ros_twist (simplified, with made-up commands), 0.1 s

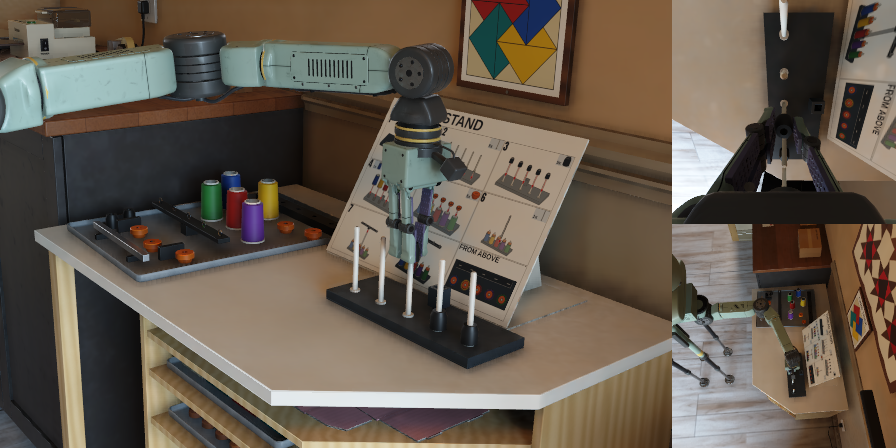R 702 -384 126, 0 1 -100, 100 -10 0, 22. Base. Camera -231 -1182 538, 67 68 -30, 72 -69 2

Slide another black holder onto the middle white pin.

twist: {linear: {x: 0.000, y: -0.001, z: -0.157}, angular: {x: 0.00, y: 0.00, z: 0.00}}
gripper: {position: 0.002}
cmd_vel: {linear: {x: 0.000, y: 0.000}, angular: {z: 0.00}}
